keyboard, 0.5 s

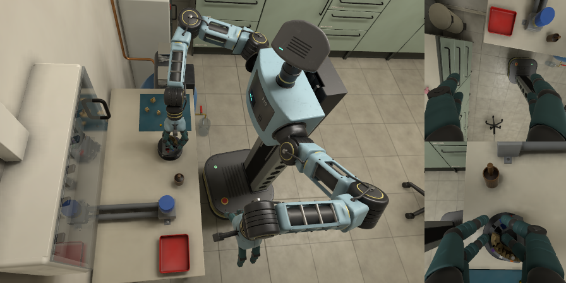R -33 1050 530, 5 90 -44, -100 1 -9, 19, tips 19 -18 131, 19 17 131, -19 19 131, -19 -19 131. L 170 794 124, 0 100 0, -24 0 97, 112, tips 19 66 131, 19 -66 131, -19 -66 131, -19 66 131. Base. Camera 1133, 10 88 46, 99 -12 0

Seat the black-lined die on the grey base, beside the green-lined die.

R> r9 z7
